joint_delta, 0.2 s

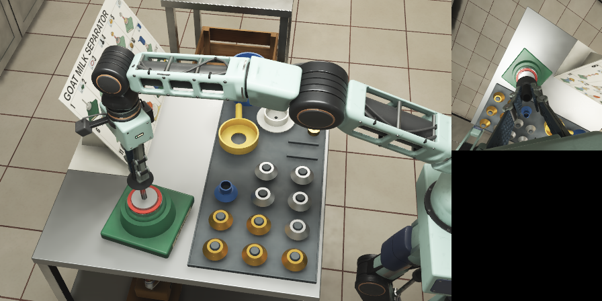R joints -7 59 -16 38 14 85 -48, 704 20 1067, 0 0 -100, 71 -71 0, 22. Torso joints 412. Base. Camera 391 713 2028, 11 -62 -78, -99 -16 -2

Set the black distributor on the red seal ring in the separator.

R498503501517500481498494 B500500500
